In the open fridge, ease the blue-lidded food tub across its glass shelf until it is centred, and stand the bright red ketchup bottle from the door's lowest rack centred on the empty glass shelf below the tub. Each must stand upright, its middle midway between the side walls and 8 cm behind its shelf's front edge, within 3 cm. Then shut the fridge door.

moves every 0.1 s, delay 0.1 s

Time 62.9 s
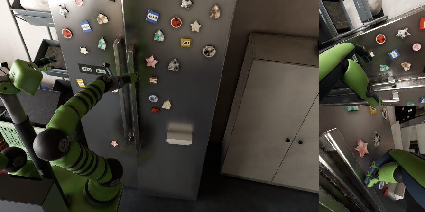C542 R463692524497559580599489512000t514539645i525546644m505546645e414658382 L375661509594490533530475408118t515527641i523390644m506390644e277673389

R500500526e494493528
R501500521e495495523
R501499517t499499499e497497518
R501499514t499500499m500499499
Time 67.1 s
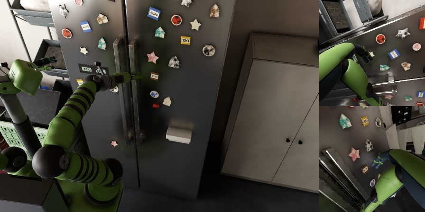C542 R458683511499559581599489509118t515472640i523611644m506611644e416663370 L375661509594490533530475408118t515527641i523390644m506390644e277673389

done
